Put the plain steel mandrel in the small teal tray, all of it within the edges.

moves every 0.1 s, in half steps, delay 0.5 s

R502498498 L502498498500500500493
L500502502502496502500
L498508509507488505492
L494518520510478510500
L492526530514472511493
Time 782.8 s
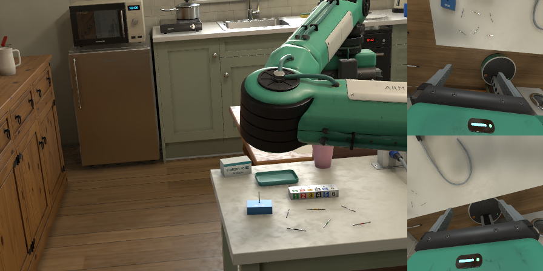C518 R671586563499600500600501499110e759529532 L567580527500600500600500500110e526551447

L487532539517470513500
L484538544517468513493e501500518
L482542546517468513500
L481546548517468515493
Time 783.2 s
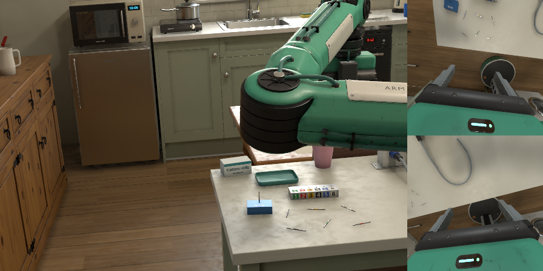C518 R671586563500600500600500499110e759529532 L566581528499600502600501504095e526551447

L478544547517468515500
L478544545517468513492e507496535
L478544545517468513500
L476546545517468513493
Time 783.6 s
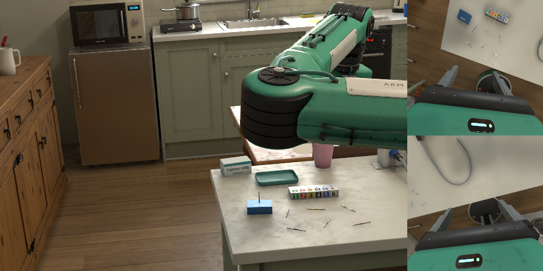C518 R671586563500600500600500499110e759529532 L562589537487598512595509529081e527550449

L476544545519468515500
L476546545519468515493e511502547
L474546544517468513500
L471548540517466513492
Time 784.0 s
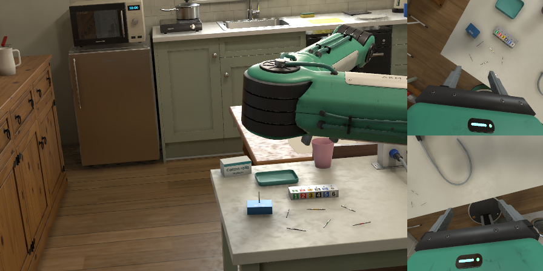C518 R671585563500600500600500499110e759529532 L558599548473595518584514552066e528549455

L471546538517468515500
L471548538517468515493
L468548537517468513500
L466546533517468513493
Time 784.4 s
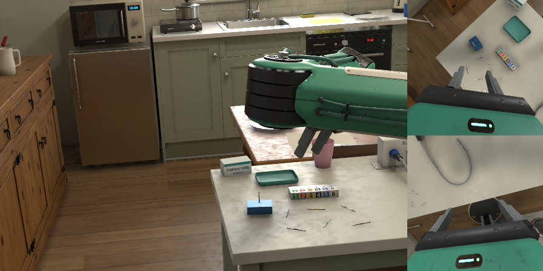C518 R671585563500600500600500499110e759529532 L552610558459589522568514572052e530548464

L464546527517468513500
L465542521517468513500
L470534514515472513500
L475526509512480510500
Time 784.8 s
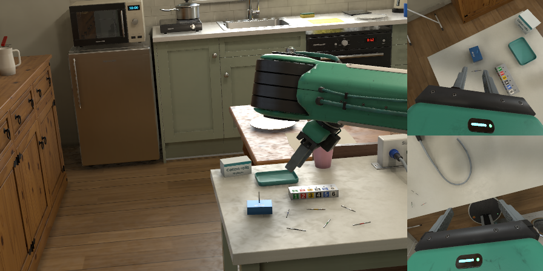C518 R671586563500600500600500499110e759529532 L545620567446582520548511587037e533549475

L484516503507488505500
L492508500
L496500499
L500498498
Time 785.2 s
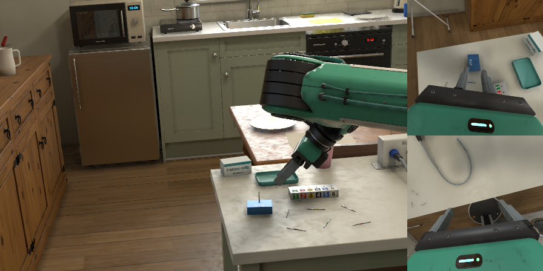C518 R671586563500600500600500499110e759529532 L538629572436575516528504596030e538552485

hold
hold
hold
hold
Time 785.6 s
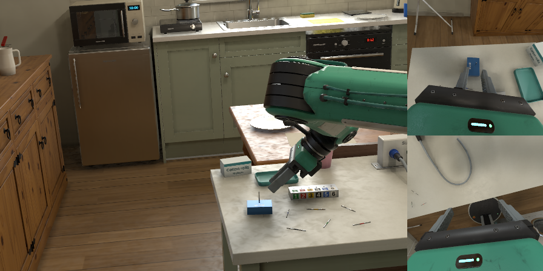C518 R671586563500600500600500499110e759529532 L534634574431571512518500598030e540555489

L504496497
L505494495
hold
L502496498
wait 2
L490508502500500502495
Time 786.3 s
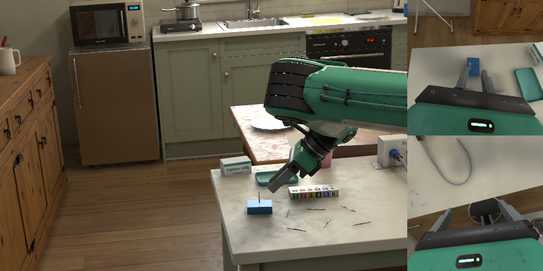C518 R671586563500600500600500499110e759529532 L534634574431571513518500598030e540555489

L476520505500500502489
L471526506
L473524505500500500495
L480518504
L488512500
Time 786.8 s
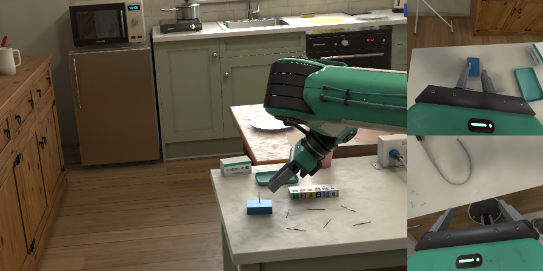C518 R671586563500600500600500499110e759529532 L534634574431571513518500598030e540555488

L494504499e506500509
hold
hold
L502496498500500500486
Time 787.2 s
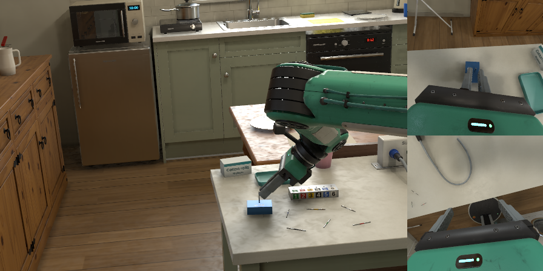C518 R671586563500600500600500499110e759529532 L528639575430571512518501598014e540557489

hold
hold
hold
hold
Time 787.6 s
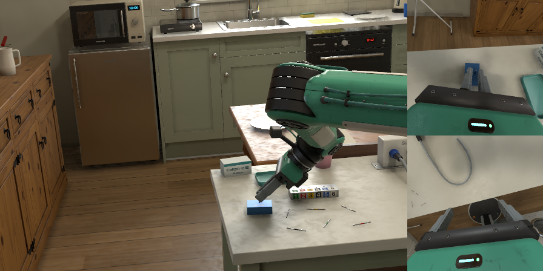C518 R671586563500600500600500499110e759528532 L526641575430571512518500598014e540557490

hold
L504488497
L504480497
L502472500
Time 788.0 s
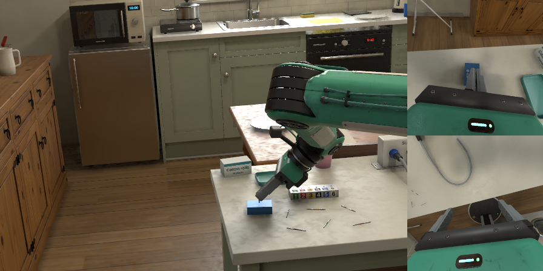C518 R671586563500600500600500499110e759529532 L526641575430571512518500598001e540557490

L502466500502498500500
L505464503503496495500
L506464511506492491500
L510468520509484484500
L514474528514478477500
L516482532515476475500e514492522
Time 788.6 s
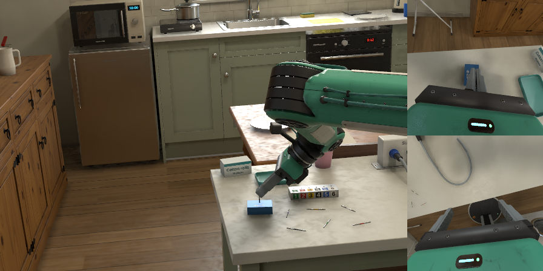C518 R671586563500600500600500499110e759529532 L527638575430571513518500598001e540556489

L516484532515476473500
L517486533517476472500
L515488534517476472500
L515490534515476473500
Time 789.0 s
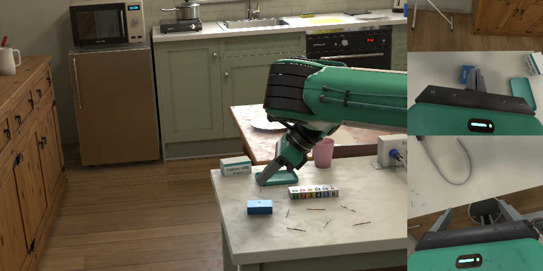C518 R671585563500600500600500499110e759529532 L528631578435575511511495599001e540555489

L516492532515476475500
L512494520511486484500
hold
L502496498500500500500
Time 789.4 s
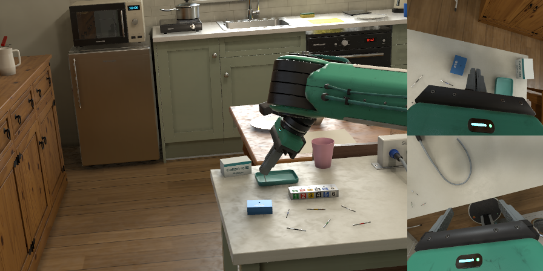C518 R671586563500600500600500499110e759529532 L531628585449585510492483598001e542554492

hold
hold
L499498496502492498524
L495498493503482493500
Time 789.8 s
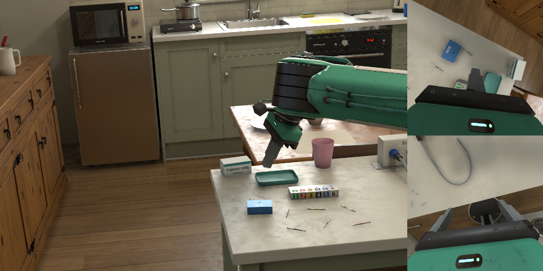C518 R671586564500600500600500499110e759529532 L533627592462592512474477594000e543555494

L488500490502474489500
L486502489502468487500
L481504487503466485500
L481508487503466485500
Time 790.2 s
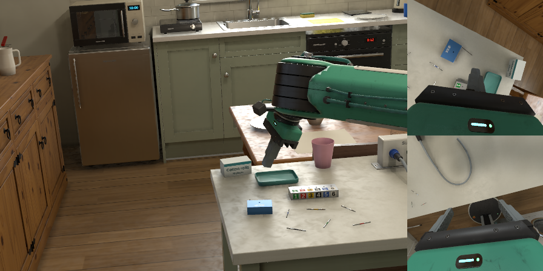C518 R671586563500600500600500499110e759529532 L533627592462592512473477593000e543555495

L481512485504464487500
L483514487504464487500
L483516487504466487500
L484518489503466485500e509510513
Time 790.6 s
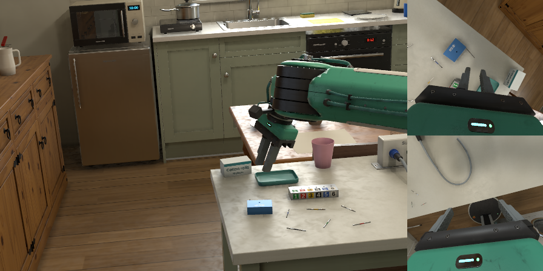C518 R671586563500600500600500499110e759529532 L530628590468595506453478586024e544556495

L486518490503466485500
L488520490504466487500
L490522490504466487500
L492522491504464487500
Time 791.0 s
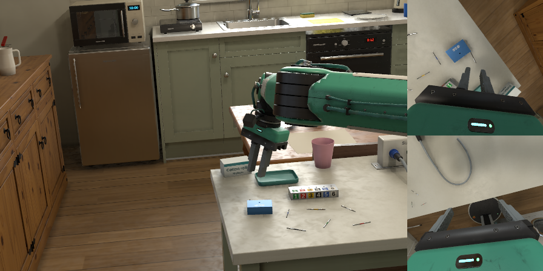C518 R671586563500600500600500499110e759529532 L526631588477597501431483570024e544559495

L495522493503466485500
L497518496504468487500
L499514496502474489500
L502510498503482493500
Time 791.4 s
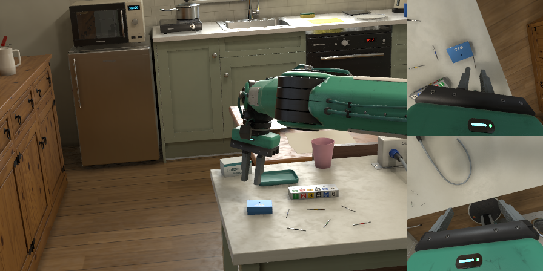C518 R671586563500600500600500499110e759529532 L523636586487599499414489550024e544561496

L503506495501490496500
L503502495
hold
hold
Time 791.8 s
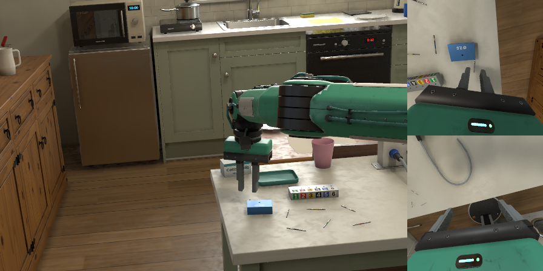C518 R671586563500600500600500499110e759529532 L521641586497600500404497528024e545565497

hold
L502504498500498500490
L502514498
L504518497
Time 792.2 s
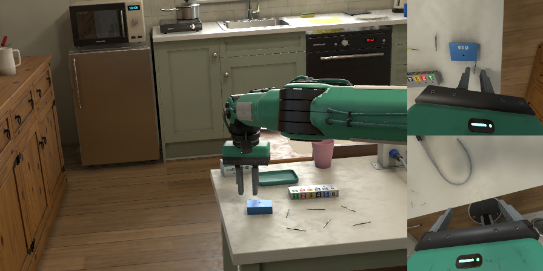C518 R671586563500600500600500499110e759529532 L521643585500600500402500522024e545566497

L504518499500498502500
L504512499
L504508497
L501504496
hold
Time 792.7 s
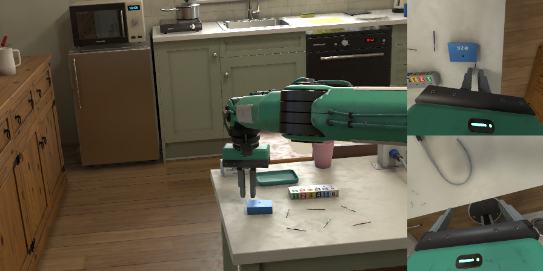C518 R671586563500600500600500499110e759529532 L521645585500600500402500521014e546567498

hold
hold
hold
L502498498
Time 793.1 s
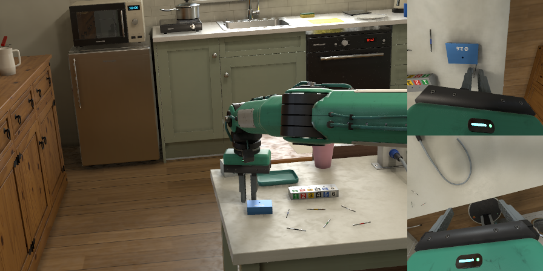C518 R671586563500600500600500499110e759529532 L521648586500600500402500520014e547569498

L502500498
L504502497
L504502497
L504502497
hold
L502496498
hold
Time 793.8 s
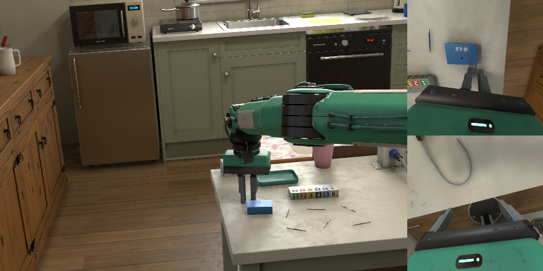C518 R671586563500600500600500499110e759529532 L521649586500600500402500520014e547569499

hold
hold
hold
hold
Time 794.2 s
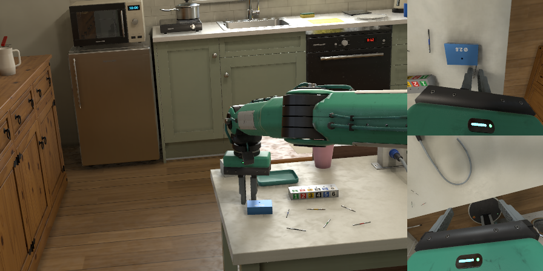C518 R671585563500600500600500499110e759529532 L521649586500600500402500520014e547570499

L504496497500500500486
hold
hold
hold
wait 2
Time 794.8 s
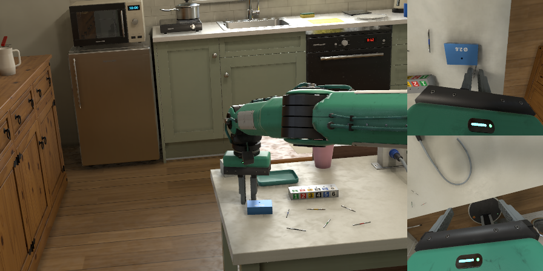C518 R671586563500600500600500499110e759529532 L521649586500600500402500520014e547570499

L504484497502504502500
L505470503502510502500
L513456514505520505500
L524452528507528507500
L535452544510530508500
L544460557510532508500
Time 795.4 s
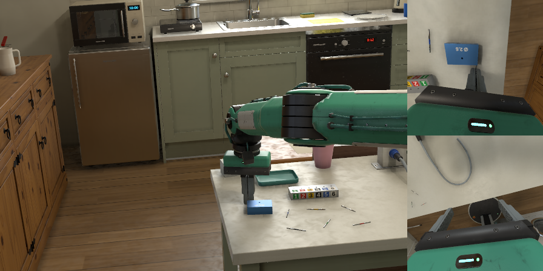C518 R671586563500600500600500499110e759529532 L521649586500600500402500520001e547569499

L549470566508532509500
L548480568508532509500
L550488570510532508500
L550494568510532508500e558504556
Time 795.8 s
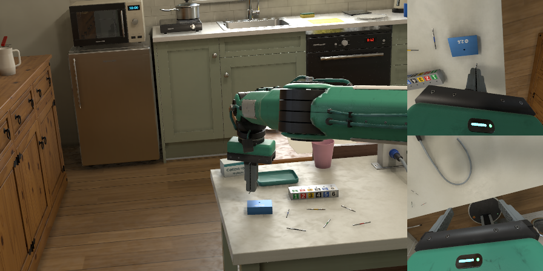C518 R671585563500600500600500499110e759529532 L524641590496600505406495535001e546566498

L547502562510532508500
L541508555510530508500
L532518539507524507500
L521518526505516505500
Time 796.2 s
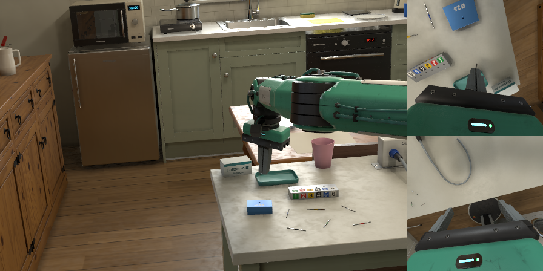C518 R671586564500600500600500499110e759529532 L534635604492599512418487555001e552565505

L512514512503508504500
L507510503502504502500
hold
hold
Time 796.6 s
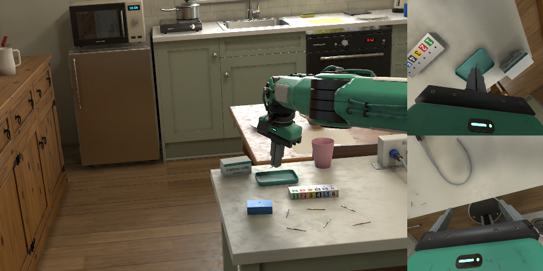C518 R671586563500600500600500499110e759528532 L543637618490598520433479571001e562566514

hold
hold
hold
L503494495
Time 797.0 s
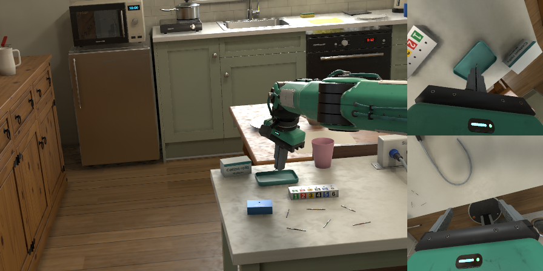C518 R671586563500600500600500499110e759528532 L544641621490597522438476575001e566569517

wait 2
L503496495
hold
L503498495
L503508493
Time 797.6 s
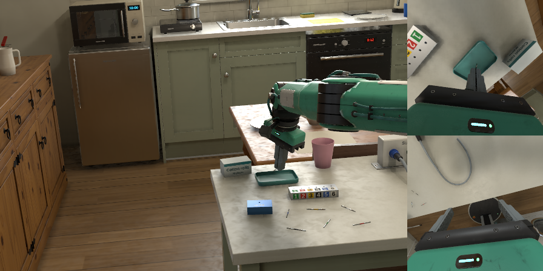C518 R671586563500600500600500499110e759528532 L544640621490597522438476575001e566569517

L503518493500498500500
L501524494
L503522495
L503516493
L503508495
L501502496500500500500
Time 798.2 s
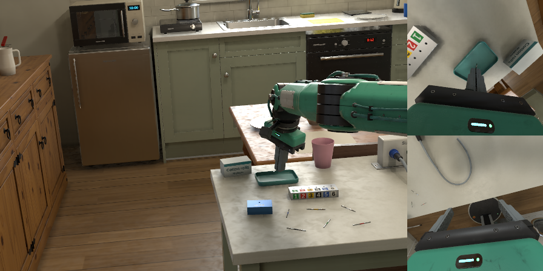C518 R671586563500600500600500499110e759528532 L545642620490597522438476574001e566570517

hold
L503496495
hold
L503496495500500500512
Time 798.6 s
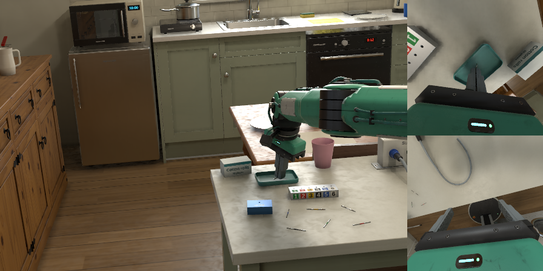C518 R671586563500600500600500499110e759528532 L545647620490597522437477574001e567572518

hold
L503496495
hold
L503494495500500500503
L503486495
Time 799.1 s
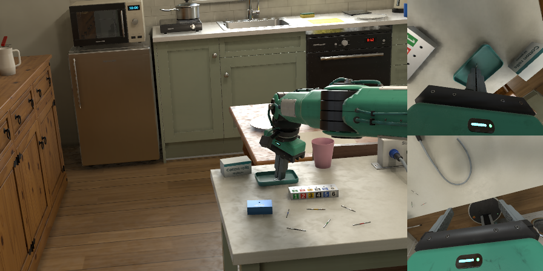C518 R671586563500600500600500499110e759528532 L544647620490597522437477574001e568573518

L503474493500500500510
L504454491
L506436487500500502534
L511422482e470458481
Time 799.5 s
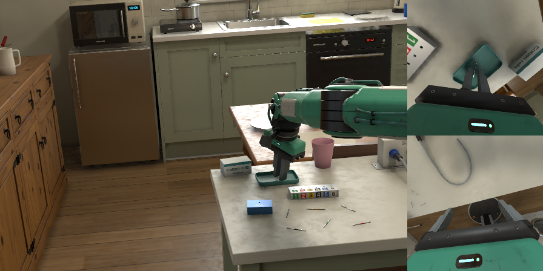C518 R671586563500600500600500499110e759528532 L544647620490597522437477574013e568573518

L512416475500500500540e469450477
L513418471500500498530
L515428471
L512452475
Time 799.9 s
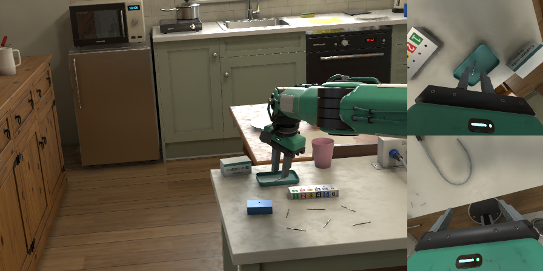C518 R671586564500600500600500499110e759528532 L545642619490597522437477574026e565570516

L509468484
L506486491
L503492495
hold
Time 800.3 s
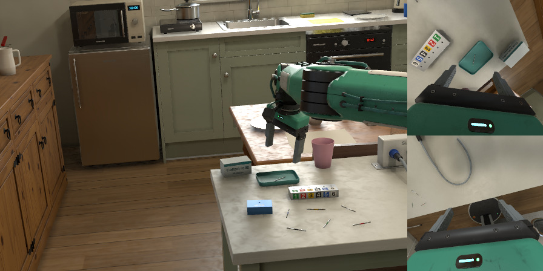C518 R671585563499600500600501499110e759528532 L547626615490597522437477574090e557560510

hold
hold
hold
hold
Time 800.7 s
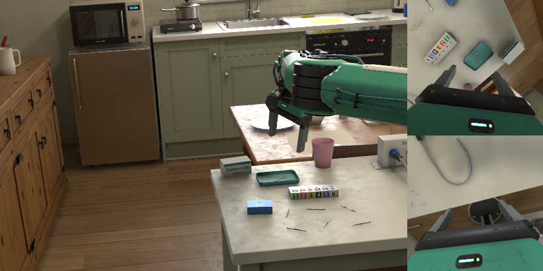C518 R671586563500600500600500499110e759528532 L548620612490597522437477574090e553557506

hold
hold
hold
hold
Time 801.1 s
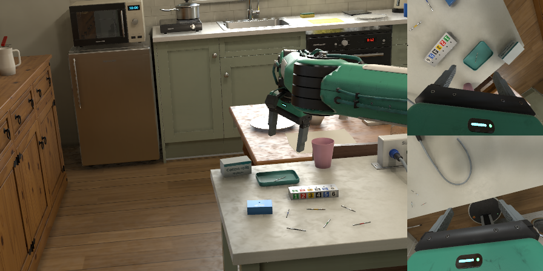C518 R671586563500600500600500499110e759528532 L548619612490597522437477574090e553557506

hold
hold
hold
hold
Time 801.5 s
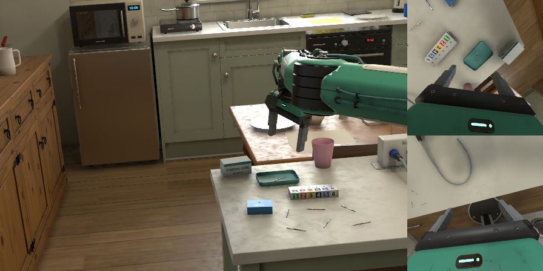C518 R671586563500600500600500499110e759528532 L548619612490597522437477574090e553557506

done
